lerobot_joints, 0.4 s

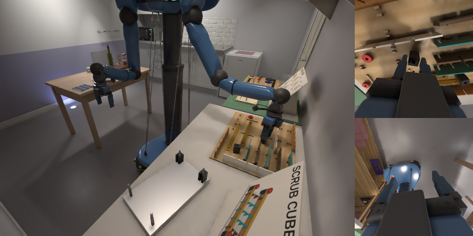R joints 4 -4 119 0 -115 -4, 396 -237 915, 0 0 -100, 0 -100 0, 94. L joints 70 31 64 0 -95 -8, 261 723 876, 0 0 -100, 89 -46 0, 35. Torso joints 736. Base. Camera 1072 574 1400, -78 -34 -53, -41 91 1
{"right_j1.pos": 3.9, "right_j2.pos": -3.9, "right_j3.pos": 119.3, "right_j4.pos": 0.0, "right_j5.pos": -115.2, "right_j6.pos": -3.9, "right_grip.pos": 100, "left_j1.pos": 70.4, "left_j2.pos": 30.9, "left_j3.pos": 64.2, "left_j4.pos": 0.0, "left_j5.pos": -94.9, "left_j6.pos": -7.5, "left_grip.pos": 38, "t1.pos": 735.8, "forward.pos": 0.0, "left.pos": 0.0, "turn_left.pos": 0.0}

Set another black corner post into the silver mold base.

{"right_j1.pos": 3.9, "right_j2.pos": -3.8, "right_j3.pos": 119.3, "right_j4.pos": 0.0, "right_j5.pos": -115.2, "right_j6.pos": -3.9, "right_grip.pos": 100, "left_j1.pos": 70.4, "left_j2.pos": 31.0, "left_j3.pos": 61.3, "left_j4.pos": 0.1, "left_j5.pos": -91.9, "left_j6.pos": -7.5, "left_grip.pos": 38, "t1.pos": 735.9, "forward.pos": 0.0, "left.pos": 0.0, "turn_left.pos": 0.0}
